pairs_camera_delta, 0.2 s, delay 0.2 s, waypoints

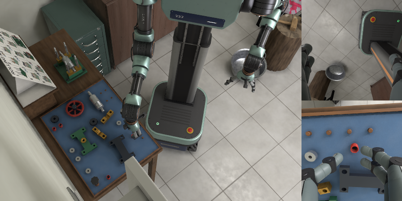R -94 158 1691, -2 46 89, 61 71 -35, 29, tips 0 -24 145, 12 23 147, -12 22 147. L 493 -81 1825, -2 46 89, -98 -20 8, 126, tips 0 75 145, 12 -74 147, -12 -74 147. Base. Camera 2446, 2 -46 -89

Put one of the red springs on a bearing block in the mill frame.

R: position x=+1 y=+18 z=+29 thumb thumb_x=+0 thumb_y=+0 thumb_z=+1 index index_x=+0 index_y=+1 index_z=+0 middle middle_x=+0 middle_y=-1 middle_z=-1 | L: position x=+0 y=+0 z=+0 rotation rx=+0.0 ry=+0.1 rz=+0.0
